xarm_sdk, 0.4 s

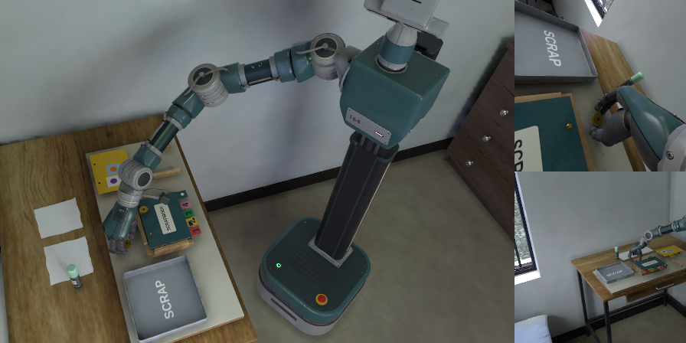R 654 -354 783, -1 0 -100, 96 29 -1, 33, tips 15 23 124, 24 70 125, 7 72 125, -10 41 61, -22 39 56. Base. Camera 1039 298 2010, -54 -35 -77, -64 76 10
arm.set_servo_cartesian([654.0, -354.5, 783.0, -179.7, -0.1, 106.9])
arm.set_gripper_position(296)
arm.move_thumb(15.2, 22.6, 124.3)
arm.move_index(24.1, 70.5, 125.5)
arm.move_middle(6.7, 71.6, 125.5)
arm.move_ring(-9.9, 40.9, 61.5)
arm.move_little(-22.0, 39.2, 55.6)
base.move(0.0, 0.0, 0.0)

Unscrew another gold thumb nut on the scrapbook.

arm.set_servo_cartesian([654.8, -354.9, 798.4, -179.7, 0.0, 106.9])
arm.set_gripper_position(294)
arm.move_thumb(15.3, 22.0, 124.4)
arm.move_index(24.1, 70.6, 125.4)
arm.move_middle(6.7, 70.6, 125.5)
arm.move_ring(-9.9, 40.0, 65.5)
arm.move_little(-21.0, 39.9, 58.4)
base.move(-0.1, 0.1, 0.0)
